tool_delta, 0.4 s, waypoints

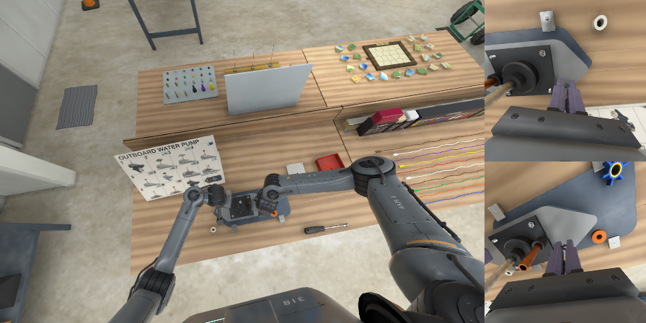R 83 875 101, -4 100 3, 100 4 -2, 9. L -91 877 115, 5 100 -2, -100 5 8, 9. Base. Head -12 69. Camera 967, 0 93 36, 100 0 0

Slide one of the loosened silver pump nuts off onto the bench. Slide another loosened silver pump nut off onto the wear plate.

R505510520500501515497 L504506519500500509497 B500500500
